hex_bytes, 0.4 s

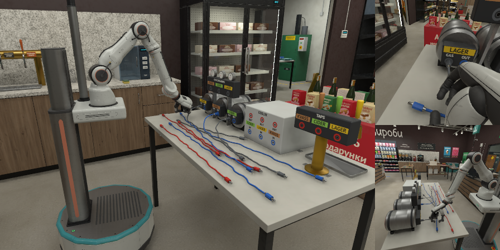R -41 525 1885, -14 87 46, 95 0 30, 15, tips 24 41 155, 25 92 157, 8 62 105, -14 57 94, -31 55 84. Base. Camera 1362, 0 32 95, 100 1 0

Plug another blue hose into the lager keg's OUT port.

9248009FB81B8F27E5E088007EF7FE7F481B7F480E7FC809800800800800800800800800800
